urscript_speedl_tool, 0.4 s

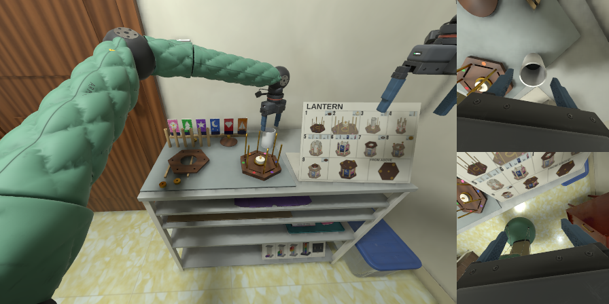R 429 127 348, 0 100 0, 99 0 -16, 110. L 197 328 663, 0 100 0, 84 0 54, 76. Base. Camera 447, 0 59 81, 100 1 0

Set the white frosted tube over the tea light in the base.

speedl(in_tool([0.001, 0.000, 0.000, 0.00, 0.00, 0.00]), a=5) # right
rq_move(0) # right
speedl(in_tool([-0.002, 0.002, 0.059, 0.00, 0.00, 0.00]), a=5) # left
rq_move(78) # left
set_base([0.000, 0.000, 0.000])
